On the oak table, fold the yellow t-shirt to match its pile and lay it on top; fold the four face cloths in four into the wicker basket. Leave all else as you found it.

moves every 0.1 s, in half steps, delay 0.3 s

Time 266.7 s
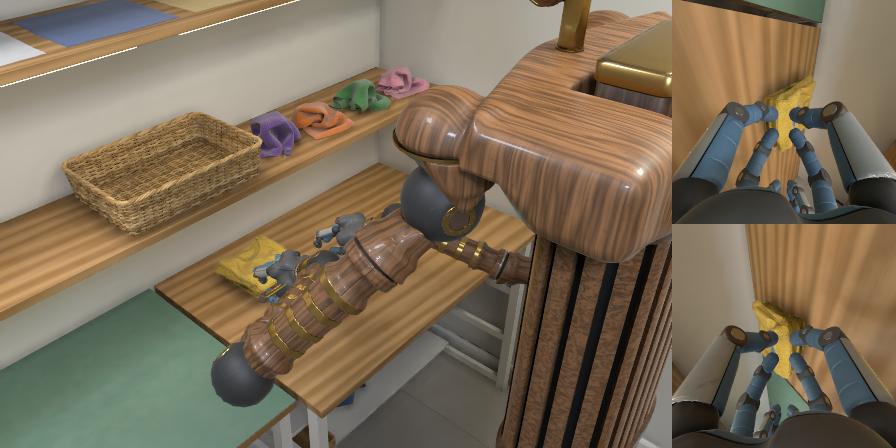C533 R486763625436562546489551415030t500475679i525500679m500525679r475500679e626739553 L450762586449562560416449481029t500524679i525500678m500476679r475500679e454702447

R510472504494504490500 L496472494492500494500
R508474504494502492500 L496474496492500494500
R508478504494502492500 L496476496494500494500
R506480504496502494500 L498480498494500496500
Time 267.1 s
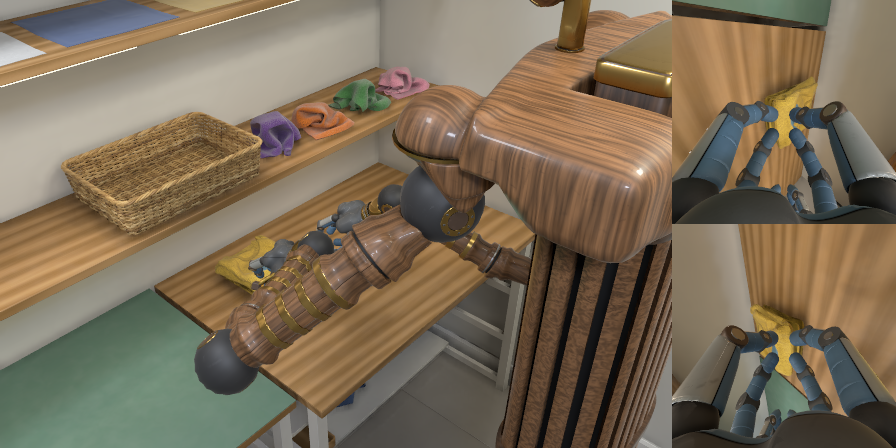C533 R488756625443570543490547412030t500475679i525500679m500525679r475500679e619739553 L449756584454570555412454486029t500524679i525500678m500476679r475500679e448695447

R504488502 L500488498
R504494500
hold
hold
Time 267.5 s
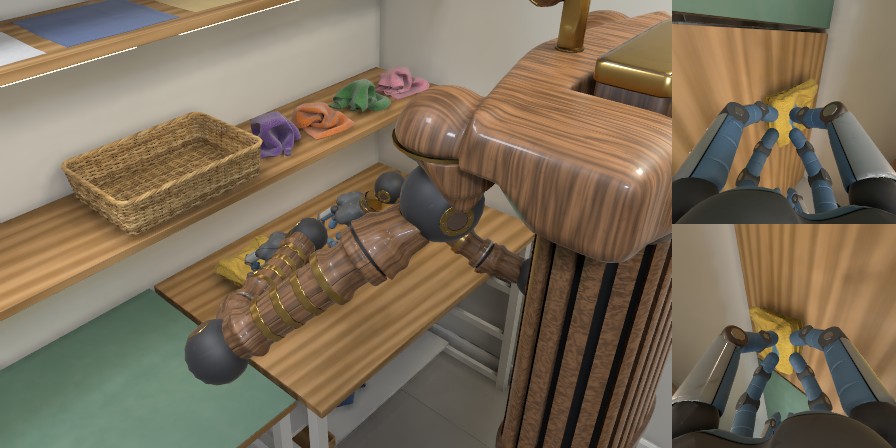C533 R489752626447574541491544411030t500475679i525500679m500525679r475500679e613739553 L447752583457574551411456488029t500524679i525500678m500476679r475500679e444690449

hold
L502498500
R500500500
hold
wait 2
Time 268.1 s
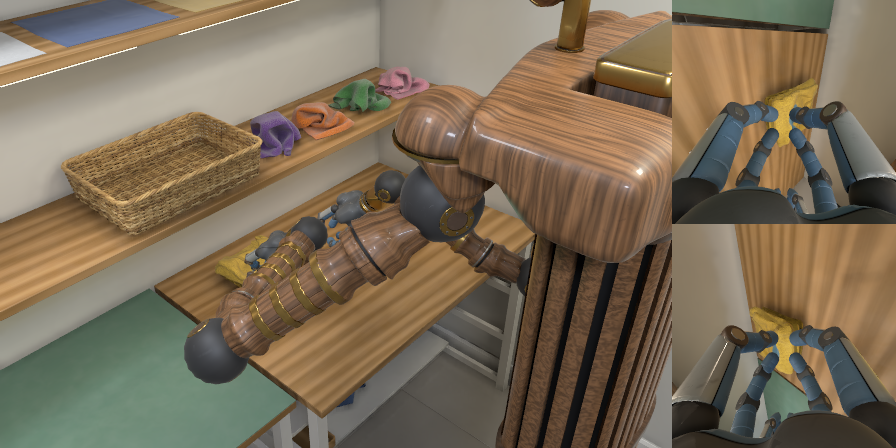C533 R489751626447574542491544411030t500475679i525500679m500525679r475500679e613739553 L448751583457574551411456488029t500524679i525500678m500476679r475500679e444690449

R508490500t500494500i506500500m500506500r494500500 L500492494t500506500i506500500m500494500r494500500
R512482500500502500500t500489500i511500500m500511500r489500500 L498484488t500512500i511500500m500488500r488500500
R514478502t500484500i516500500m500516500r484500500 L498476484t500516500i516500500m500483500r484500500
R514474502t500483500i518500500m500518500r482500500 L496474480498498502500t500518500i518500500m500481500r482500500e496492486
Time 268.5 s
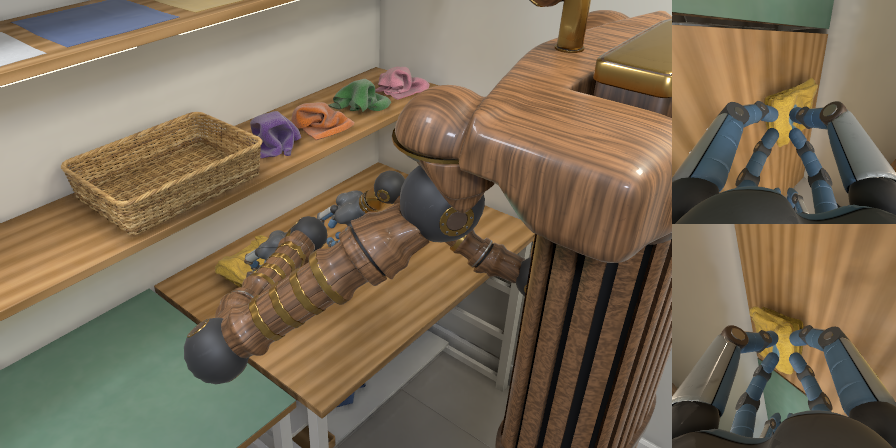C533 R489751626447574542491544411031t500475679i525500679m500525679r475500679e613739553 L447751583457574551411456488030t500525679i525500678m500475679r475500679e444690449

R518470502500502498500t500482500i519500500m500519500r481500500 L494472478t500518500i519500500m500481500r481500500
R518468502502502498500t500483500i519500500m500519500r481500500 L494470478498498502500t500518500i519500500m500481500r481500500
R518466502t500487500i515500500m500514500r486500500 L494466478t500513500i514500500m500486500r486500500
R520464502502502498500i509500500 L496462476498498502500
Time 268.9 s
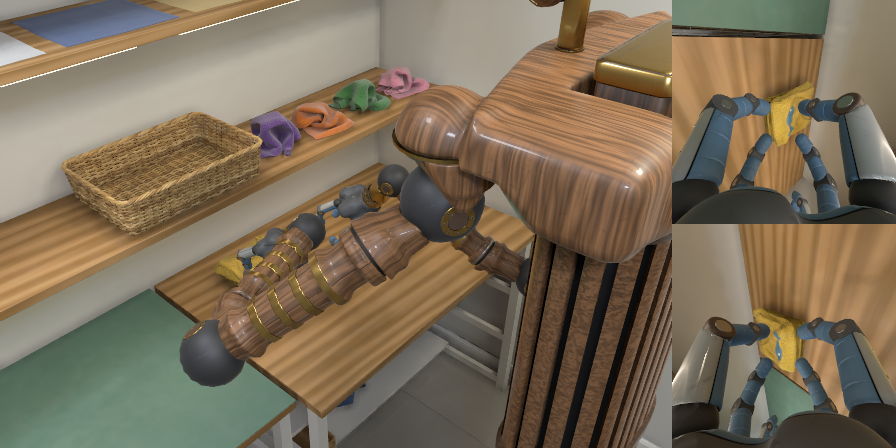C533 R492746626448574542490544411067t500456679i542500679m500543679r457500679e612739553 L446747579456574551411456488068t500544679i543500678m500457678r458500679e443688446

R522462502 L496462478
R520462502 L496462478498498502500
R518460502500502498500r499500500 L496460480r499500500
R518462502502502498500 L498460482
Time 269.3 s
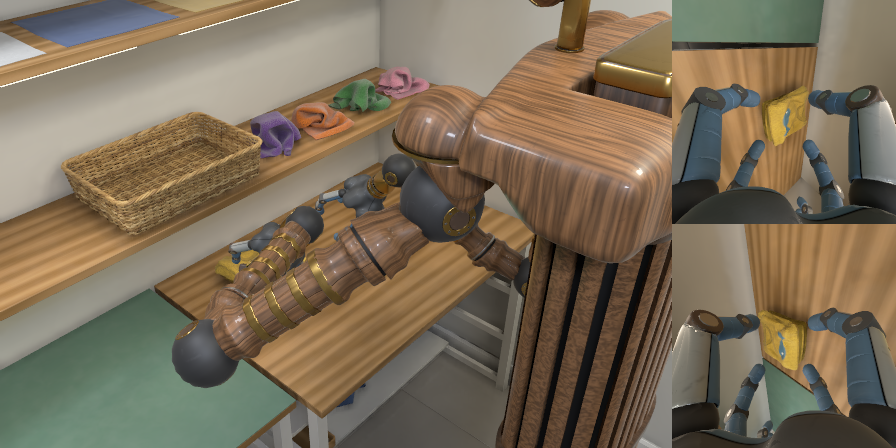C533 R496739627449574544490545412098t500441679i559500679m500559679r441500679e611739553 L444739573455574549412455487099t500560679i559500678m500441679r441500679e441684441

R516464500502502498500 L502462484498498500500
R516466500 L502462486498498502500
R514468500500502500500 L504466490498498502500
R512470500502502500500 L504468490
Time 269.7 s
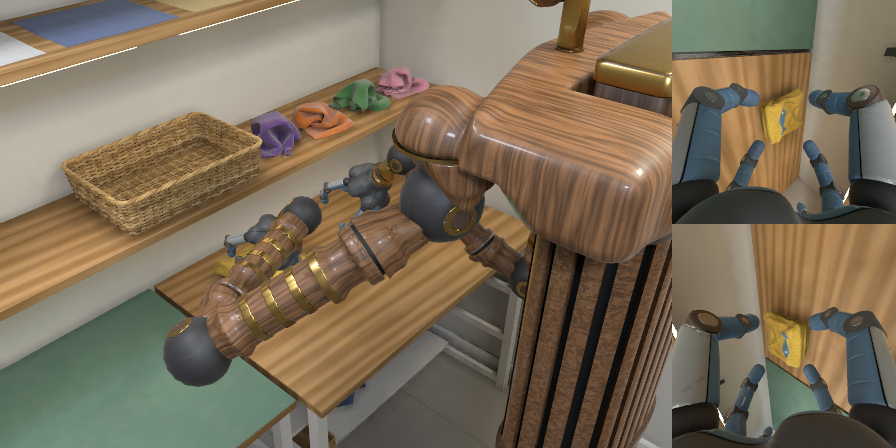C533 R499731627450574545490546412099t500440679i560500679m500559679r440500679e608739553 L443731569454574548412454487100t500560679i559500678m500440679r440500679e439679438

R510474500 L504472492
R510480500 L502478494500498502500
R506488500 L502486496
hold
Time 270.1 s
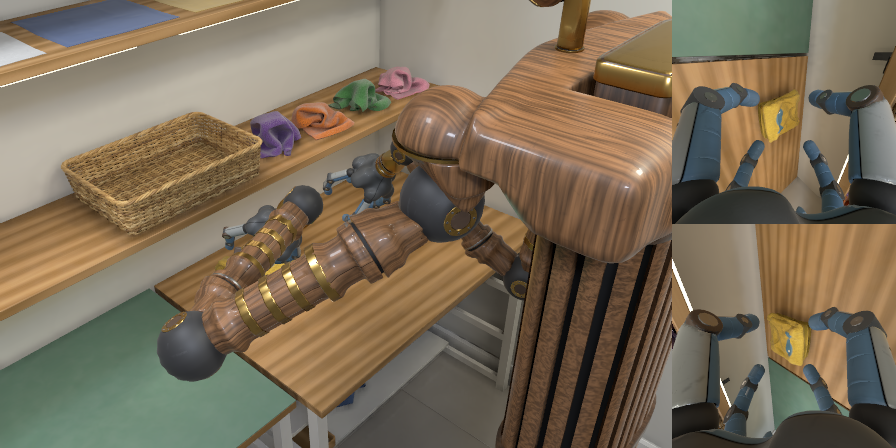C533 R502724627451574546489547413099t500440679i560500679m500559679r440500679e605738553 L443724566453575547413453486100t500560679i559500678m500440679r440500679e438676437

L504498500
R504498500
hold
hold
hold
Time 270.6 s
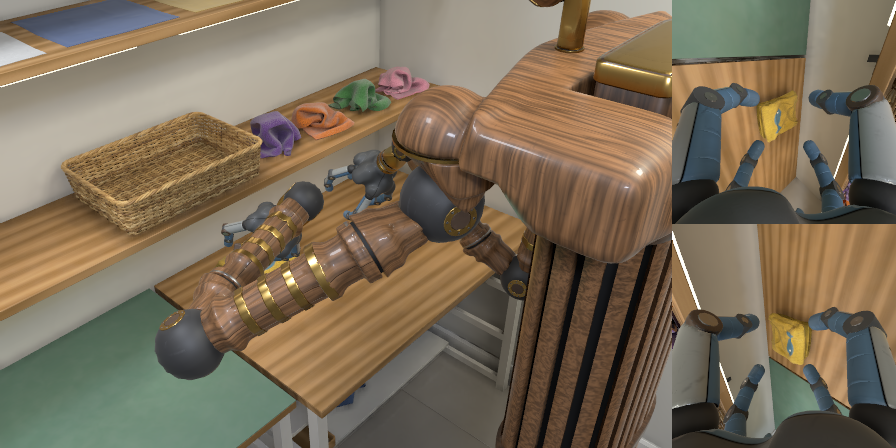C533 R502722627451574546489547413099t500440679i560500679m500559679r440500679e604738553 L443721566452574547413453486100t500560679i559500678m500440679r440500679e437675437

L504498500
R504498500
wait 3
R502496500 L504496500
R502486500e492484498 L504486500e502490504
R504470500e494468498 L504470502e502474502
R504458498e494458500 L504456500e500460502
R504450500e486458500 L504448500e496454504
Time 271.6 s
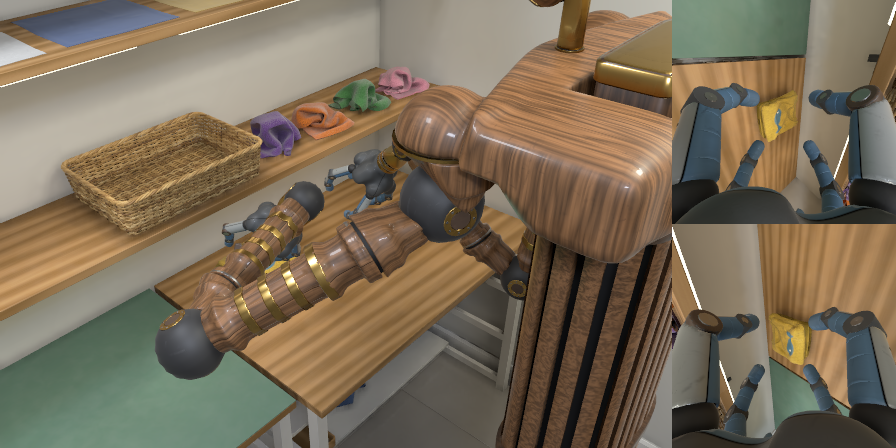C533 R502721627451574546489547413099t500440679i560500679m500559679r440500679e603738553 L444721566452574547413453486100t500560679i559500678m500440679r440500679e437675437

R504452500e486458500 L502452500e498458504
R502458500e492460500 L502460500e500462502
R502462500e496460502 L502462500e500462502
R504462500e496460502 L504460500e500462502
